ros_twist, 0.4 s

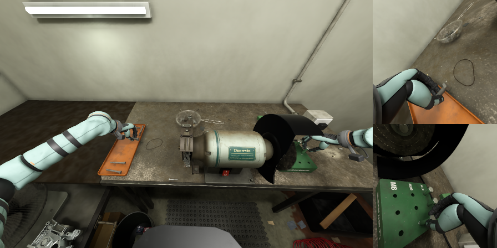R 456 -538 87, 6 -4 -100, 86 52 3, 9, tips 13 29 104, 18 49 105, 4 52 105. L 514 289 62, -3 -5 -100, -96 29 2, 5, tips 13 -30 104, 17 -48 105, 4 -48 105. Base. Head 2 40. Camera 102 3 551, 73 2 -68, 3 -100 0

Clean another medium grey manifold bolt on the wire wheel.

right_twist: {linear: {x: -0.001, y: 0.000, z: -0.003}, angular: {x: 0.00, y: 0.00, z: 0.00}}
right_gripper: {position: 0.000}
right_thumb: {thumb_x: 0.000, thumb_y: 0.000, thumb_z: 0.000}
right_index: {index_x: 0.000, index_y: 0.000, index_z: 0.000}
right_middle: {middle_x: 0.000, middle_y: 0.000, middle_z: 0.000}
left_twist: {linear: {x: -0.088, y: -0.078, z: 0.024}, angular: {x: 0.01, y: -0.04, z: -0.97}}
left_gripper: {position: 0.000}
left_thumb: {thumb_x: 0.000, thumb_y: 0.000, thumb_z: 0.000}
left_index: {index_x: 0.000, index_y: 0.000, index_z: 0.000}
left_middle: {middle_x: 0.001, middle_y: 0.002, middle_z: -0.003}
cmd_vel: {linear: {x: 0.000, y: 0.000}, angular: {z: 0.000}}
head: {pan: 0.00, tilt: 0.00}
